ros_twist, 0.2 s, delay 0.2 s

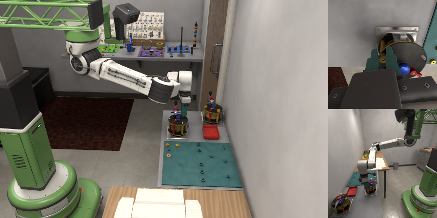R 781 215 110, 0 0 -100, 25 -97 0, 16. Base. Camera 783 -1064 897, -8 86 -51, 100 10 1

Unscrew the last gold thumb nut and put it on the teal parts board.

twist: {linear: {x: -0.002, y: 0.006, z: 0.000}, angular: {x: 0.00, y: 0.00, z: 0.73}}
gripper: {position: 0.000}
cmd_vel: {linear: {x: 0.000, y: 0.000}, angular: {z: 0.00}}
